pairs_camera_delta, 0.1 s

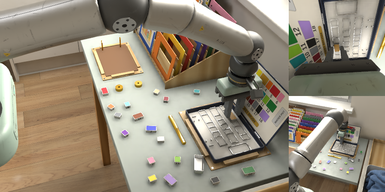R 253 45 979, 1 74 68, -95 21 -22, 22. Base. Camera 726, 0 -74 -67

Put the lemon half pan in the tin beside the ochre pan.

position x=-11 y=-4 z=-18 rotation rx=+0.0 ry=-0.3 rz=-0.2 | base forward=+0 left=+0 turn_left=+0.0
